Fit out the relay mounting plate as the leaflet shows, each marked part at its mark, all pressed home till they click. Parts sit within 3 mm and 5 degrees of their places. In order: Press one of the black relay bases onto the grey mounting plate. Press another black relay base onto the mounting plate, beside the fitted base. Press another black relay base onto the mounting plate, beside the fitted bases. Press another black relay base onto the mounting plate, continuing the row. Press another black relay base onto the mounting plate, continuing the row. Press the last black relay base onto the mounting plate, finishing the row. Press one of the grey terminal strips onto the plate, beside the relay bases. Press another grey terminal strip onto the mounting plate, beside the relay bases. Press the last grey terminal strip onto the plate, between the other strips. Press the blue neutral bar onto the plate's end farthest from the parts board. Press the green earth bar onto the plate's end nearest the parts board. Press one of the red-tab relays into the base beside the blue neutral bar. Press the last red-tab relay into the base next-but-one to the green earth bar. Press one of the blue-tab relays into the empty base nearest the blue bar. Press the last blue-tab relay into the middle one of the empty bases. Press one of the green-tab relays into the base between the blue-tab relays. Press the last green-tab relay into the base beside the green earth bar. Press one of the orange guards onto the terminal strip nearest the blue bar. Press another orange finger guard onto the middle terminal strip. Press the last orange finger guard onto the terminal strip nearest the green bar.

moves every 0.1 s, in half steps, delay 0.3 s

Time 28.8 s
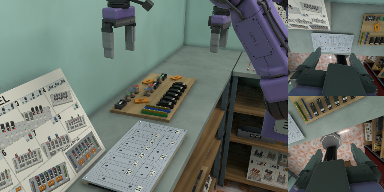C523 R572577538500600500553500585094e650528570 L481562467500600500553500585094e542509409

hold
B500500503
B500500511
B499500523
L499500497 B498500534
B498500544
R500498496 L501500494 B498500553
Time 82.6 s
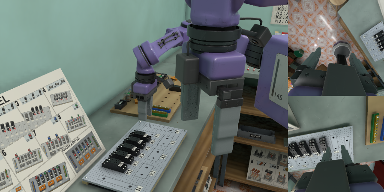C523 R501622484499600499540501592033e549563554 L521562350500600500472500596094e605509357

R550506626
R550506626
R550506626501498498500
R550506626
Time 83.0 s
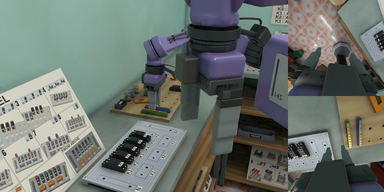C523 R510623507499600499539501592033e569568568 L521562350500600500472500596094e605509357

R550506626501498498500
R550506626
R550506626503498499500
R549506628
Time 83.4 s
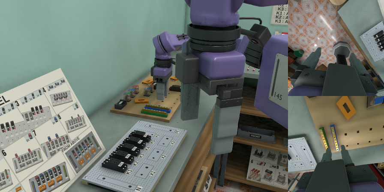C523 R519624530499600499538501593033e590576574 L521562350500600500472500596094e605509357

R551506629503498499500
R552506627
R549508624501498498500
R546512616
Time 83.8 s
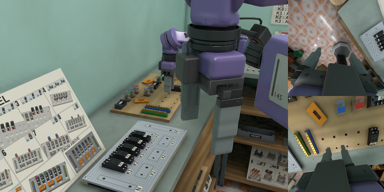C523 R527625553499600499537501593033e608582573 L521562350500600500472500596094e605509357

R537520592
R525526564
R514522533
hold
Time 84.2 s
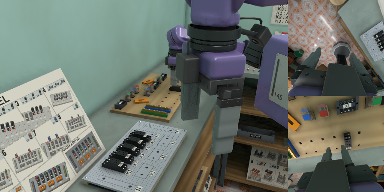C523 R536626575500600499536501593033e619586570 L521562350500600500472500596094e605509357

R501502503
hold
hold
hold
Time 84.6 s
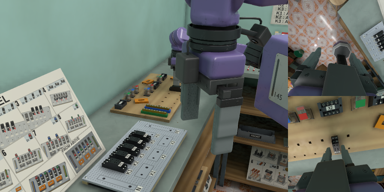C523 R539630583500600499536501593033e621588569 L521562350500600500472500596094e605509357

R500518500e500516496
R500534500
R500540500500498500500
R499534502
R500522500
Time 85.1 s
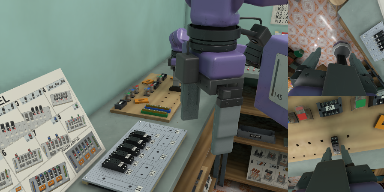C523 R539631584500600500536500593033e621589569 L521562350500600500472500596094e605509357

hold
hold
hold
R500500500502500501467
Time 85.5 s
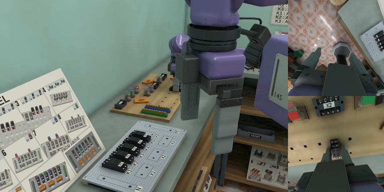C523 R539637584500600500535500594033e621592568 L521562350500600500472500596094e605509357

hold
R500500500500500500500
hold
hold
hold
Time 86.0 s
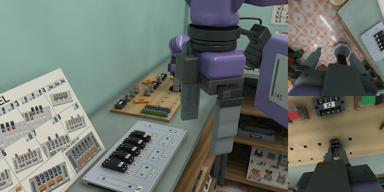C523 R539637584500600501535500594022e621592568 L521562350500600500472500596094e605509357

R500486500
R501470498
R497448488
R489436471e490470513
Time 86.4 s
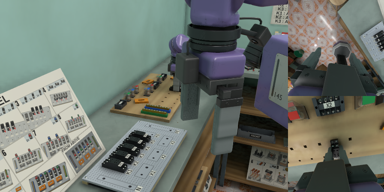C523 R539637584500600500535500594022e621592568 L521562350500600500472500596094e605509357

R476444438500502500500e480468515
R463462408e468470516
R457482388e459470517
R455492383498502499500e450474517
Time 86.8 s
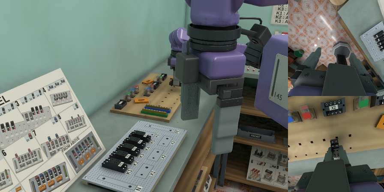C523 R538628580500600500535500594022e621588569 L521562350500600500472500596094e605509357

R456498381e438476516
R456498381
R456498381500502500500
R454498380
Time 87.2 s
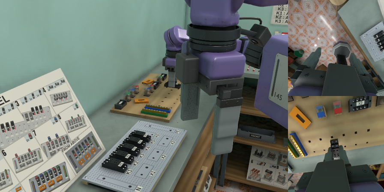C523 R530624561500600501536499593022e614583572 L521562350500600500472500596094e605509357

R454498380499502502500
R454496380
R454496380497502501500
R454496380
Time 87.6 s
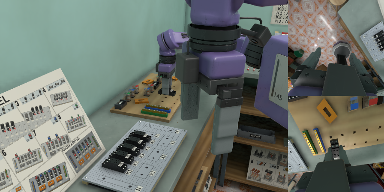C523 R522624539501600501537499593022e599578575 L521562350500600500472500596094e605509357

R453498382499502502500
R453498382499502502500
R453496382499502502500
R455496383
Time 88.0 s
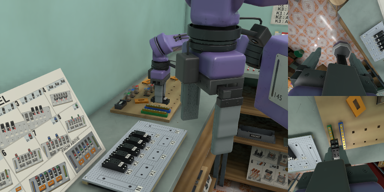C523 R514623517501600500538499592022e580572572 L521562350500600500472500596094e605509357

R456498385499502502500
R457504392
R465510413499502502500
R475516440
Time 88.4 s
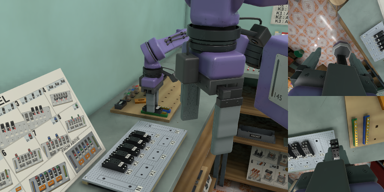C523 R506623495501600501539499592022e559566563 L521562350500600500472500596094e605509357

R487512470
R494506489
hold
R500500500
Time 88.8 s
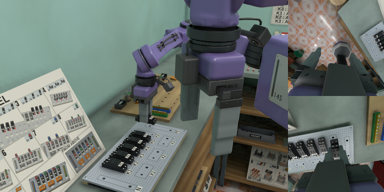C523 R500625480501600501540499592022e546563551 L521563350500600500472500596094e605509357

hold
R500502500
R500516500
R500530500
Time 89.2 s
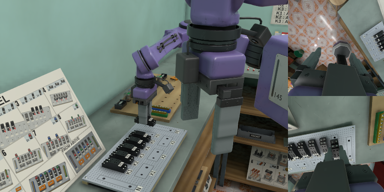C523 R500626480500600500540500591022e545563550 L521562350500600500472500596094e605509357

R500536500e499516502
R500534500e499518502
R500528500
R500524500
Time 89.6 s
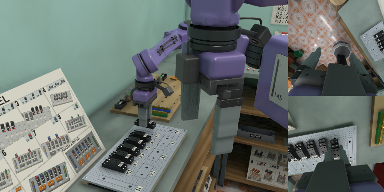C523 R500629480500600501540499591022e545563550 L521562350500600500472500596094e605509357

R500522500
R500520500
R500522500
R499526502
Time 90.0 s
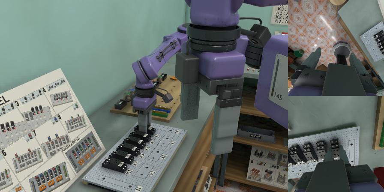C523 R500634480500600501540499592022e544566550 L521562350500600500472500596094e605509357

R499528502
R500524500
R500510500 L494502499
R500498500
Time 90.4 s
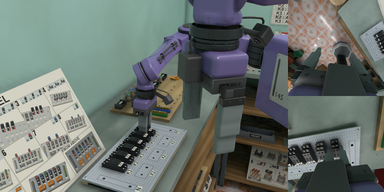C523 R500635480499600500540500591022e544566549 L522562350500600500472500596094e605509357

R500494500
hold
hold
hold
